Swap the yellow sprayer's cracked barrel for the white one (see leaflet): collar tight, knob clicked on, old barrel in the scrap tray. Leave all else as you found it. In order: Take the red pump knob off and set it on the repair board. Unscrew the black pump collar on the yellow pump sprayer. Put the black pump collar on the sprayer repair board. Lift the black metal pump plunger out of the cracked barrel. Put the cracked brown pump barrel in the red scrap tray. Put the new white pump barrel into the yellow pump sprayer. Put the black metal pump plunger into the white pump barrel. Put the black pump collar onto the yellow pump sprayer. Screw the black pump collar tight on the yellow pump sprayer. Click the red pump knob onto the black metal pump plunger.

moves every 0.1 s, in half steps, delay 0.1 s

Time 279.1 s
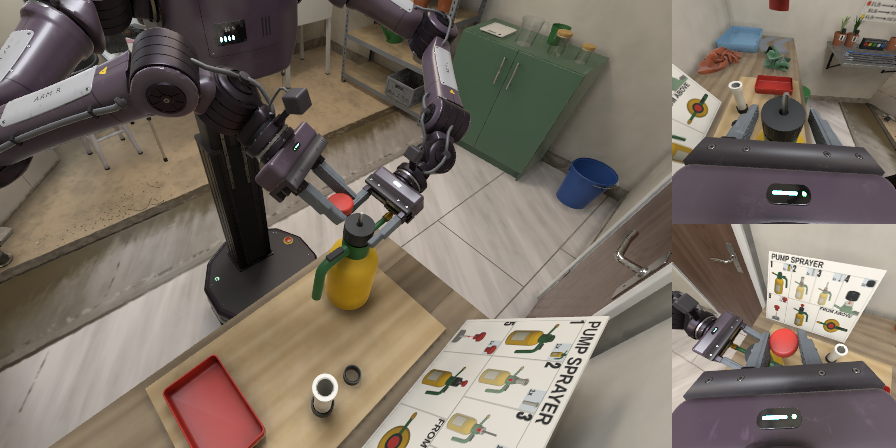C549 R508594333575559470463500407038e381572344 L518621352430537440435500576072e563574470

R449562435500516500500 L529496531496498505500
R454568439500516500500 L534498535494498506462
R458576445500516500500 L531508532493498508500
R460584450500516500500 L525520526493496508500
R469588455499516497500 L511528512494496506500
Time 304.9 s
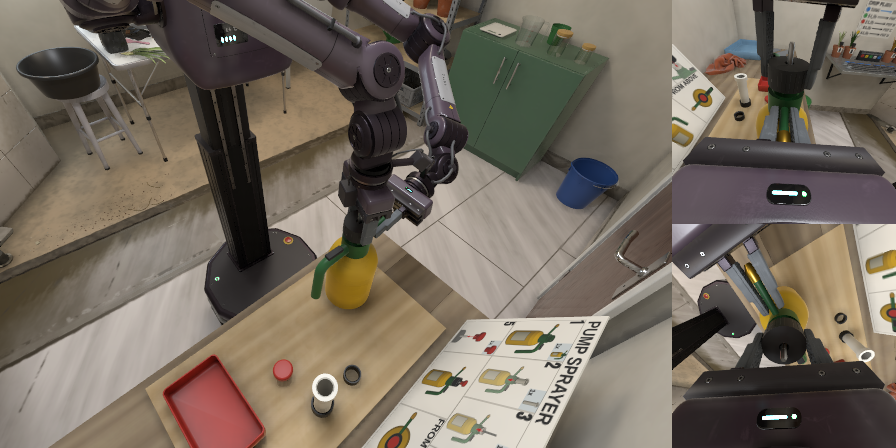C549 R520622354500600500553500415056e451517358 L527630360429526435432500574016e562579477

R495498502500392500500e506504502
R496498501500392500500e506500506
R496498501500392500500
R496498501500398500500
R496498501500438500500
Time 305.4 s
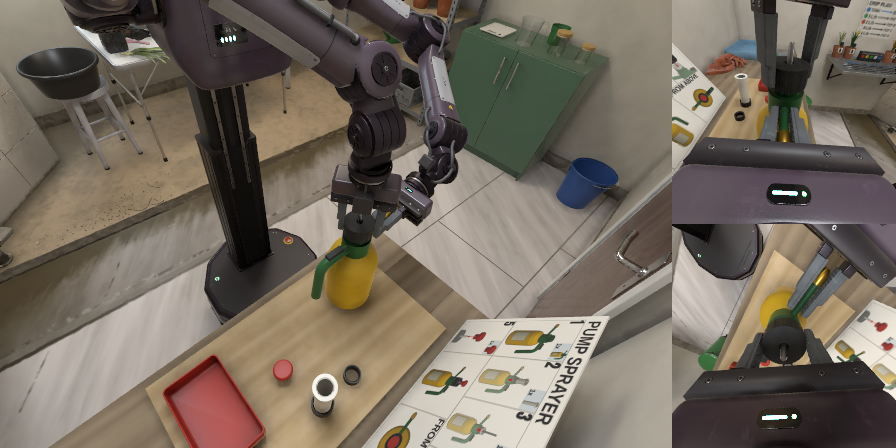C549 R520622354500600500600500491056e451515359 L527630360429525435432500574016e562579477

R496498501500480500500
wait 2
R497498501500500500515
R497498501500500500510
hold
R496498501
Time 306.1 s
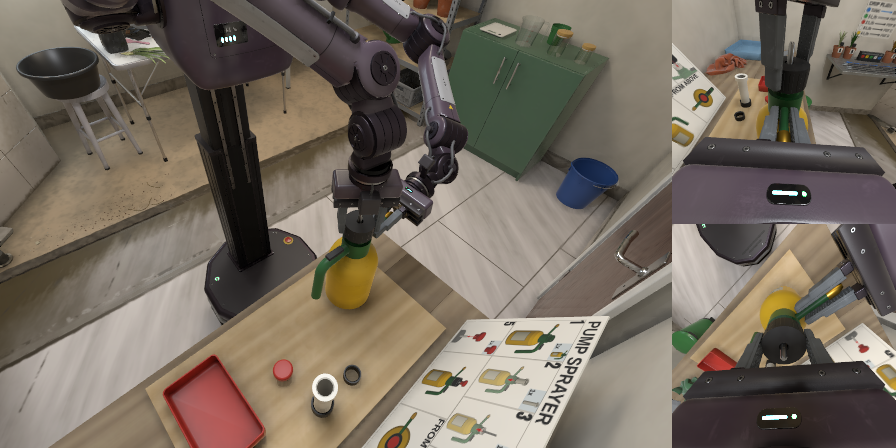C549 R520622354500600500600500510056e452513361 L527630360429525435432500574016e562579477

hold
hold
R496498501500508500500
R497498501500546500500
R497500501500588500500
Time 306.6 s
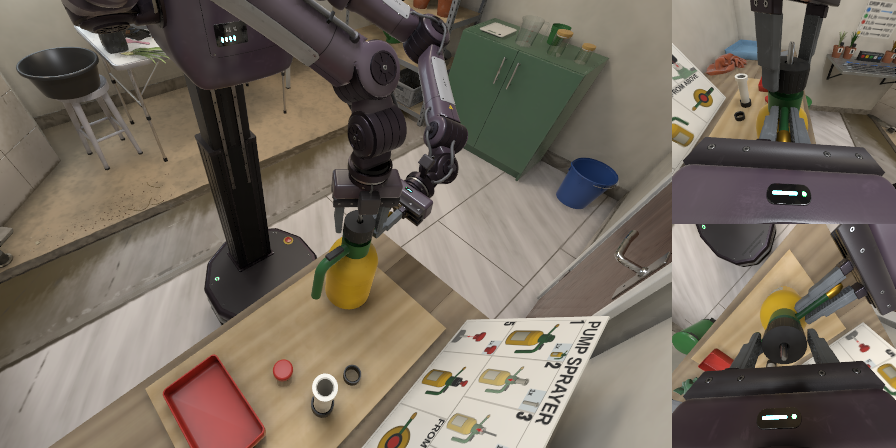C549 R520622354500600500600500507066e451513361 L527630360429525435432500574016e562579477

R496500499500604500500
R496498501500608500500
R496498501500608500500
R496498501500608500500
R496500501500608500500
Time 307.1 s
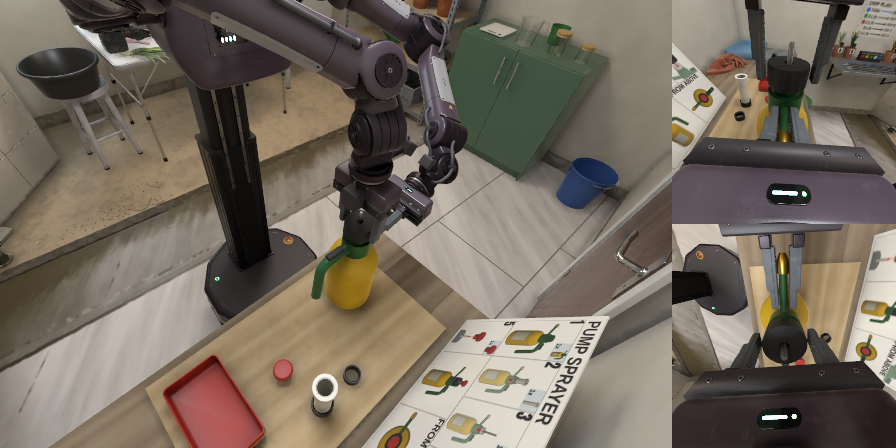C549 R520622354500600500564500423066e450521355 L527630360429525435432500574016e562579477

R497500501500608500500
R497498501500606500500
R496498501500606500500
R496500501500608500500e504510499
R496500501500608500500
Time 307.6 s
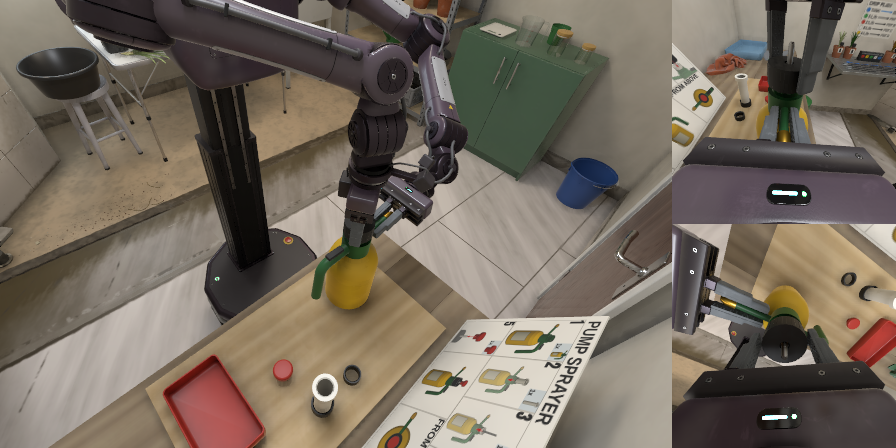C549 R520622354500600501456501410066e448529351 L527630360429525435432500574016e562579477

R497498501498608499500e506506502
R496500501500608500500e508494507
R496496501500608500500e506494506
R496498501500608500500e507502505
R496498501500608500500e504506501
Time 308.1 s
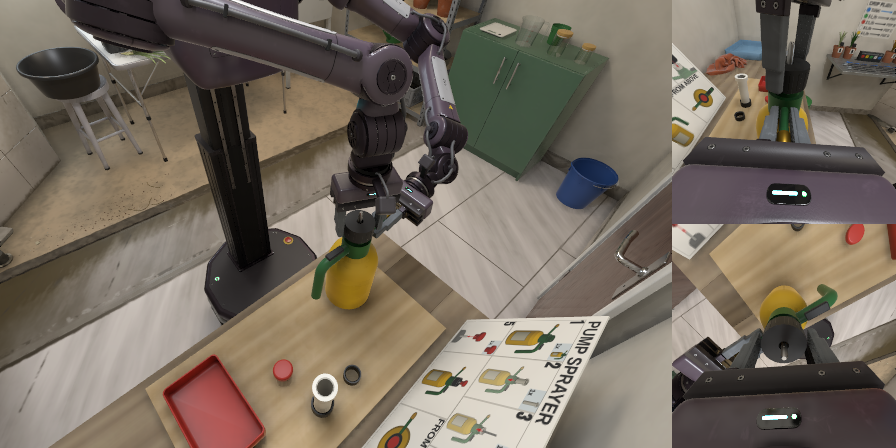C549 R520622354500600500400500493066e448529351 L527630360429525434432500574016e562579477

R496498501500608500500e506508502
R496500501500608500500e507502505
R496500501500608500500e509502505
R496498501500608500500e506504502
R496498501500608500500e507500505
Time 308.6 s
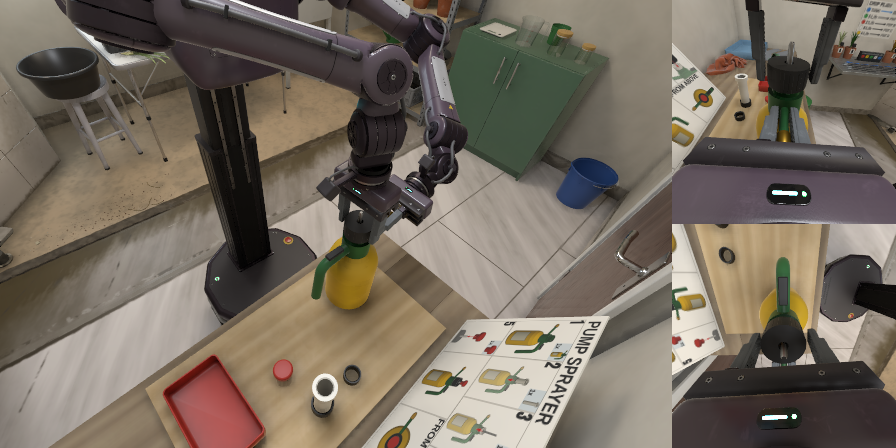C549 R519622354500600500435500576066e448529351 L527630360429525434432500574016e562579477

R496498501500608500500e505502504
R497498503500608500500e505502504
R497500501500608500500e505502504
R496500501500600500500e504506501
R496498501500562500500
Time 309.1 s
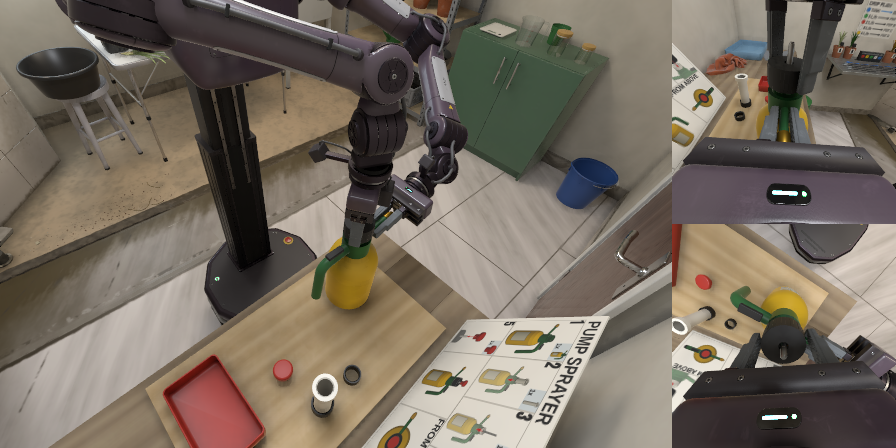C549 R519622354500600500542500591066e448529351 L527630360429525434432500574016e562579477

hold
hold
R497498501501500498478
hold
R496500501
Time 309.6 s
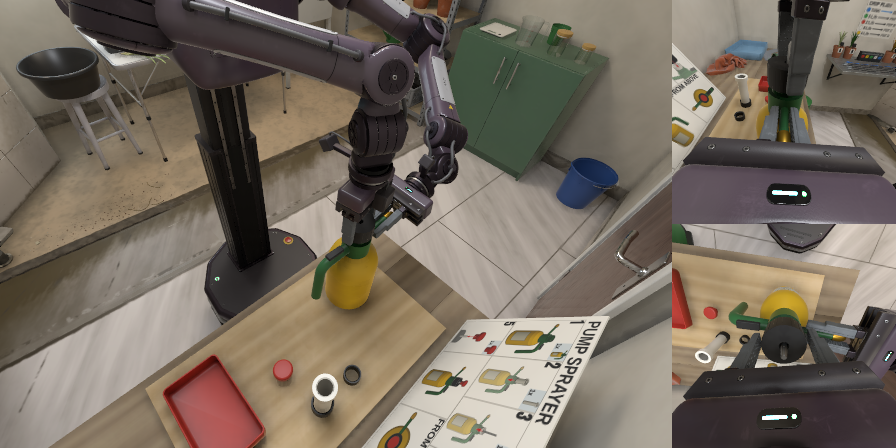C549 R520622354500600500558500582066e448530351 L527630360429525434432500574016e562579477

hold
hold
hold
R496500501500492500500
R496500501500454500500
R496500501500412500500e510478514
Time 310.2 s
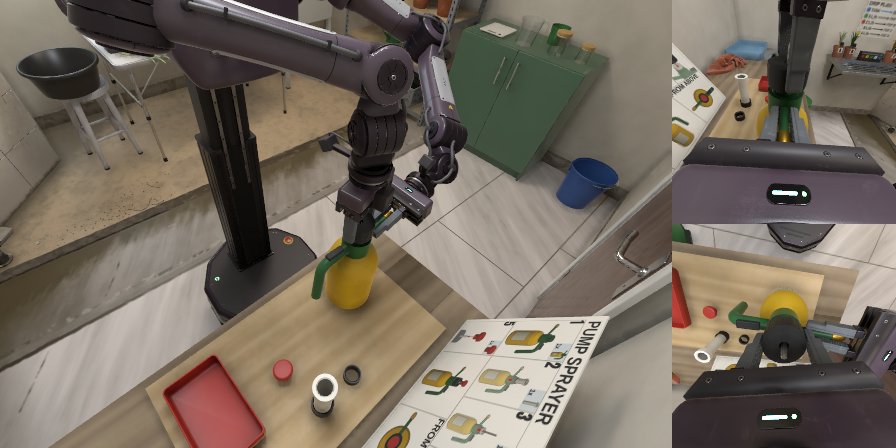C549 R520622354500600500556500583056e448529351 L527630360429525434432500574016e562579477

R495500502500394500500
R495500502500392500500
R496500501500392500500
R496500501500392500500e512472521
R497500503500392500500
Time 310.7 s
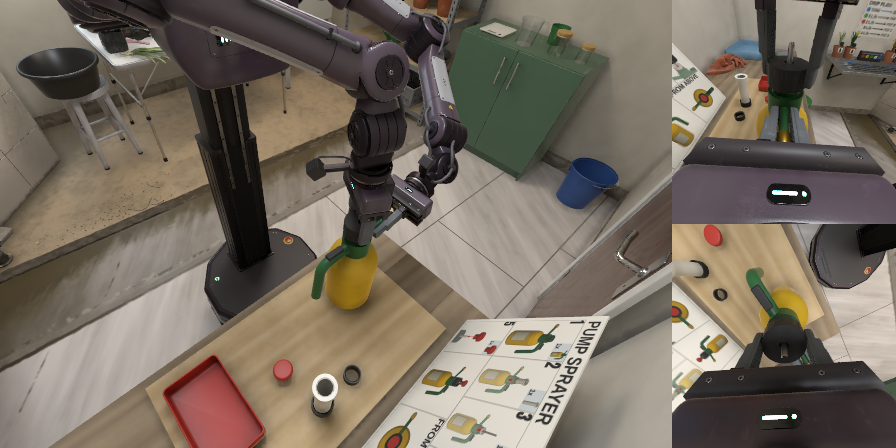C549 R520622354500600500465500594056e449523354 L527630360429525435432500574016e562579477

R497500503500392500500
R495500502500392500500e507494509
R495500502500392500500e504504501
R495500502500392500500e504504501
R495500502500392500500e504504501
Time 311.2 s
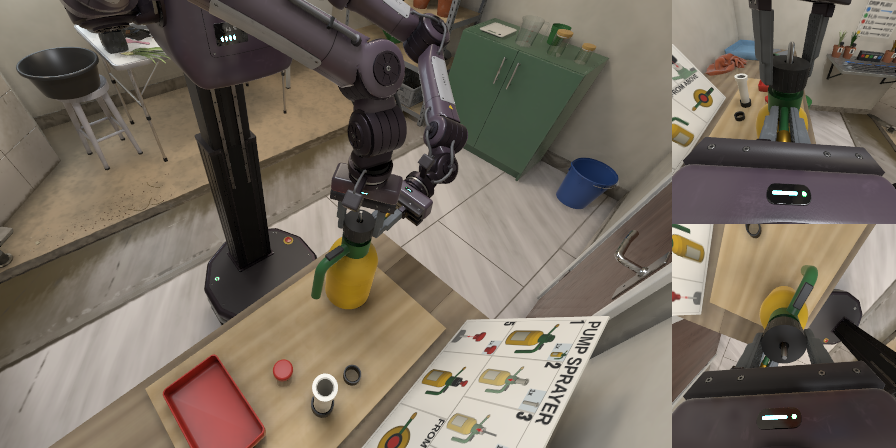C549 R520621354500600500400500506056e450517357 L527630360429525435432500574016e562579477

R495500502500392500500e506504502
R495500502500392500500e504504501
R495500502500392500500e504508499
R495500502502392501500e504508499
R495500502502392501500e508506503
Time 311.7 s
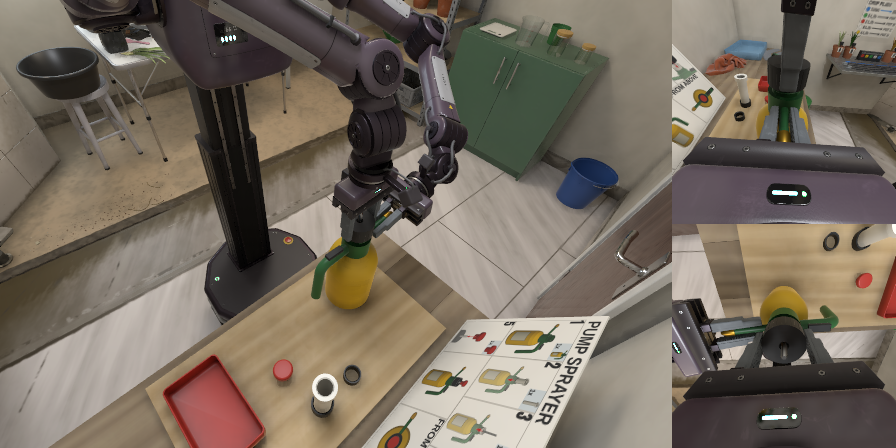C549 R520621354500600500436500423056e450517357 L526630360429525435432500574016e562579477

R495500502500392500500e506504502
R495500502500392500500e506504502
R495500502502392501500e506506502
R495500502502392501500e506506502
R495500502500392500500e504508499
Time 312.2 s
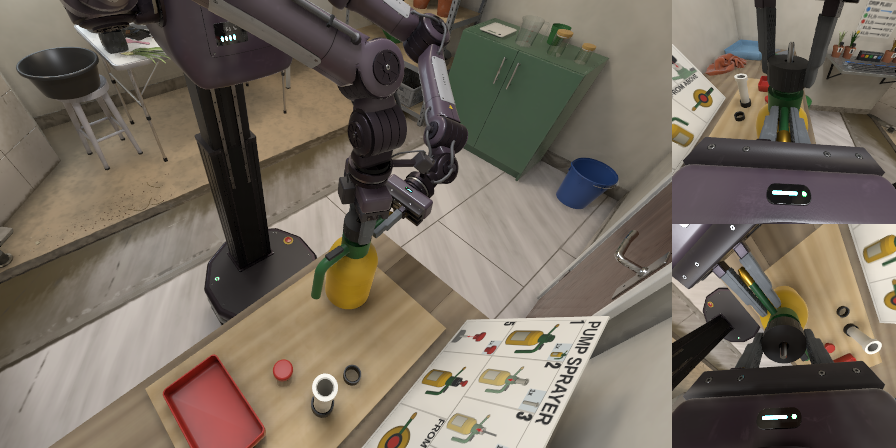C549 R520621354500600500534500406056e450517358 L527630360429525435432500574016e562579477

R495500502500392500500e506506502
R496500501500392500500e507504505
R496500501500392500500
R496496501500400500500
R496484501500438500500
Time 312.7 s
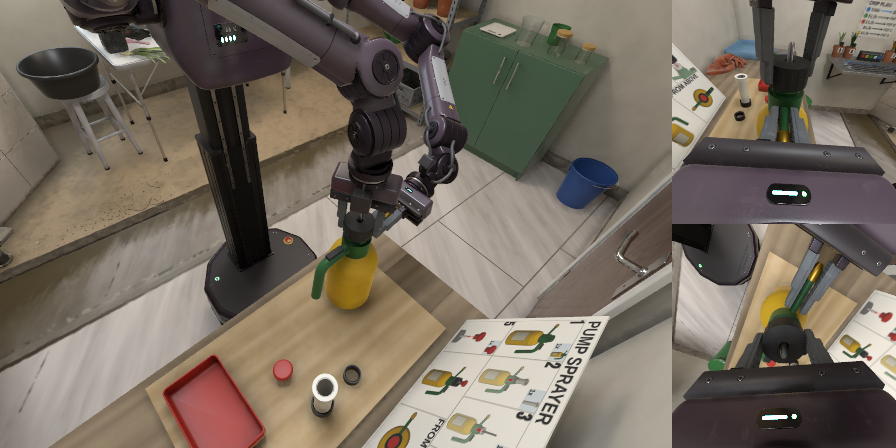C549 R520621354500600500598500482056e451515359 L527630360429525435432500574016e562579477

R496470501500480500500
R496464501
R496466501
R497480501
R498492499
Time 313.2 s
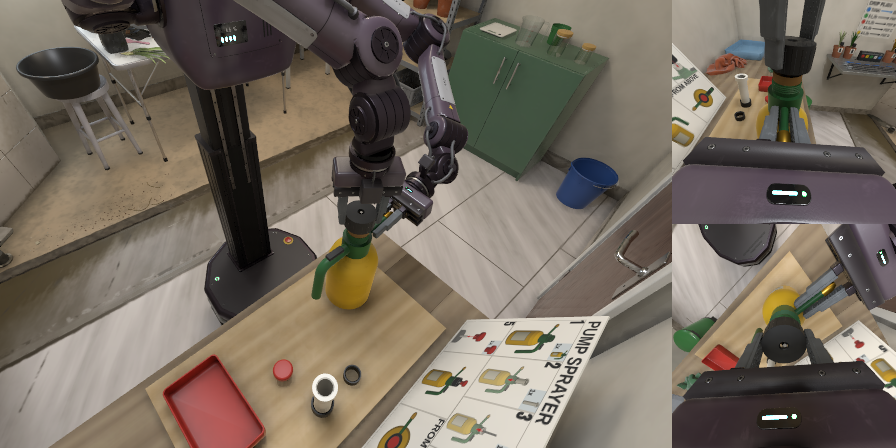C549 R519614354500600500600500510056e449509361 L527630360429525434432500574016e562579477

hold
hold
R496486501500506500500
R496470501500514500500
R496448501500522500500
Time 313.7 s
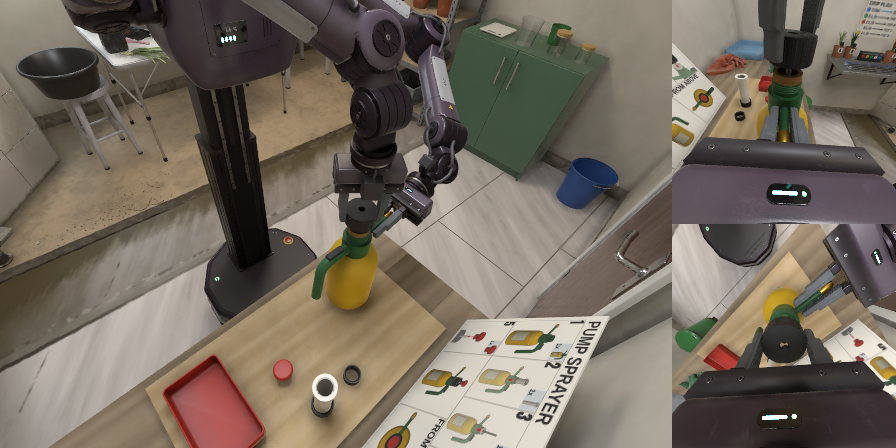C549 R520612354500600500600500506056e448508362 L527630360429525434432500574016e562579477

R488438498500530500500 L496498501500500500516
R461454478500534500500
R432478459500534500500
R412494443500534500500
R405500439500534500500e429506456
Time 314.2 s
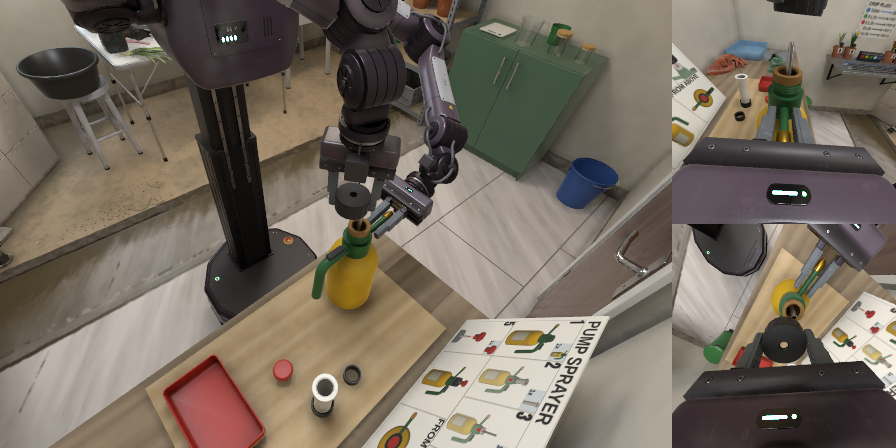C549 R510601348500600500597500477056e435503356 L527630360429525434432500574032e562579477

R404504441502534501500e424520450
R407508444502534501500e424532452 L499498502501500498500
R410516447499534502500e427536460 L499484502504498495500
R416524449499536502500 L499466502508498490500
R429534456499536502500 L499452502513498488500
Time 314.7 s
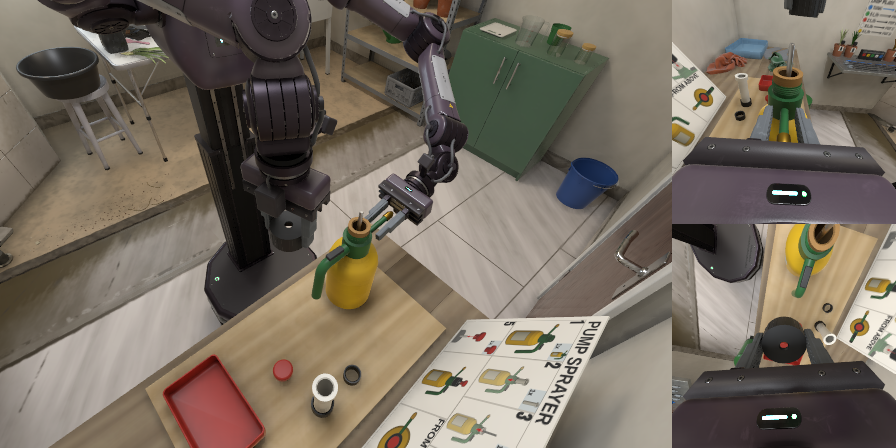C549 R485604331500600500584500446056e412510345 L527628360430529434432500573032e563576479

R439546464500536500500e458546475 L496444501516496484500
R451556470498536499500e467554473 L488446492520496479500
R460564475498536499500e479548480 L479458482521496478500
R471572481500536500500e488560479 L471476475517496481500
R477582488500536500500 L467492473516498484500
